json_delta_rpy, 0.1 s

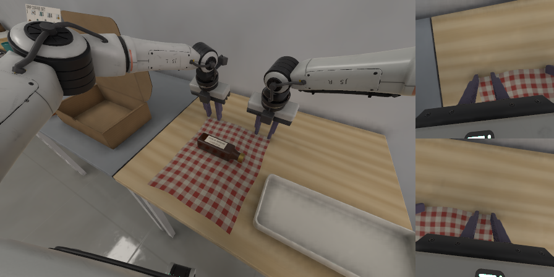R 596 -95 22, 28 -9 -96, -31 -95 0, 36. L 660 100 21, 28 -9 -96, -30 -95 0, 36. Base. Camera 148 17 433, 67 14 -73, 21 -98 0

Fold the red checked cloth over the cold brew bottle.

{"right": {"position": {"x": 0.0, "y": 0.0, "z": -3.0}}, "left": {"position": {"x": 0.2, "y": -0.5, "z": -1.9}}}
